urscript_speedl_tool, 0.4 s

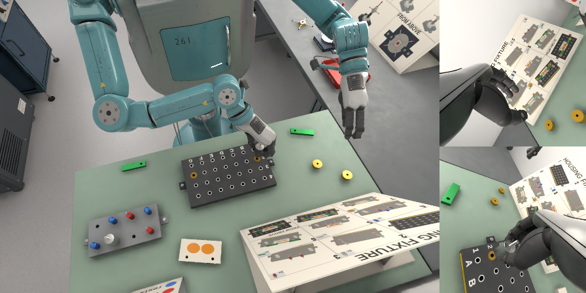R 90 628 358, 0 100 0, 82 0 -58, 18, tips 15 29 124, 24 63 125, 6 60 124. L 313 534 358, 18 90 -39, 13 37 92, 38, tips 15 -20 124, 24 -73 125, 6 -73 125. Base. Camera 719, -4 86 50, 100 4 0

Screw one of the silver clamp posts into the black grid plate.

speedl(in_tool([0.004, 0.001, 0.048, 0.00, 0.00, 0.00]), a=5) # right
rq_move(247) # right
set_thumb([0.000, 0.000, 0.000]) # right
set_index([0.000, 0.000, 0.000]) # right
set_middle([0.000, 0.000, 0.000]) # right
speedl(in_tool([0.000, 0.000, 0.000, 0.00, 0.00, 0.00]), a=5) # left
rq_move(154) # left
set_thumb([0.000, 0.000, 0.000]) # left
set_index([0.000, 0.000, 0.000]) # left
set_middle([0.000, 0.000, 0.000]) # left
set_base([0.000, 0.000, 0.000])
